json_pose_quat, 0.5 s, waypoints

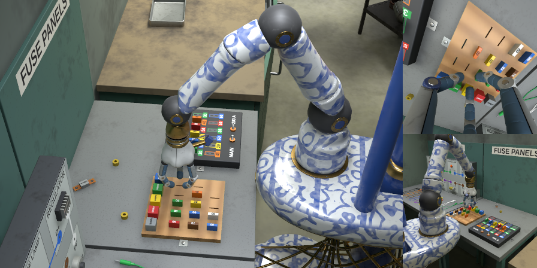R 433 146 86, -1 0 -100, -12 99 1, 26, tips 0 -21 147, 18 11 146, -18 10 147. Base. Camera 181 1155 1212, 14 -72 -68, -98 -20 1
{"arm": {"position": [0.433, 0.146, 0.086], "rotation": [0.004, 0.060, -0.998, -0.002], "gripper": 0.026, "thumb": [0.000, -0.021, 0.147], "index": [0.018, 0.011, 0.146], "middle": [-0.018, 0.010, 0.147]}, "base": [0.000, 0.000, 0.000]}

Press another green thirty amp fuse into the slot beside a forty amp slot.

{"arm": {"position": [0.432, 0.179, 0.059], "rotation": [0.004, 0.060, -0.998, -0.006], "gripper": 0.027, "index": [0.018, 0.011, 0.147], "middle": [-0.018, 0.010, 0.146]}}
